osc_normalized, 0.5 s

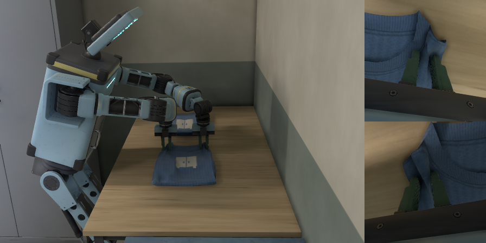R 363 158 17, 0 -1 -100, 100 -2 0, 20. L 550 171 16, 1 -2 -100, 100 -1 1, 20. Base. Camera 532 -1680 831, -4 94 -34, 100 4 -3

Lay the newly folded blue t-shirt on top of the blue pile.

[0.036, 0.001, 0.006, 0.007, -0.004, 0.002, 0.82, -0.038, 0.003, 0.000, 0.000, 0.000, 0.003, 0.83, 0.000, 0.000, 0.000]
